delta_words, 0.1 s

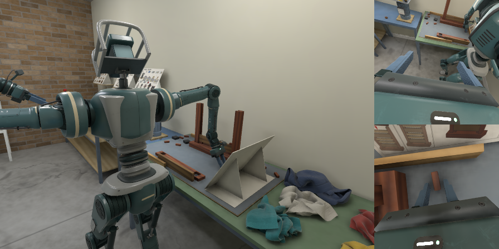R 258 592 1178, 38 86 -33, -65 0 -76, 34. L -693 173 959, 66 51 55, 64 1 -77, 110. Base. Camera 620, 1 26 96, 100 -3 0

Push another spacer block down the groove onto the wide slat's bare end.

R right 1 down 3 near 1 tipaway 0 L right 0 B500500500
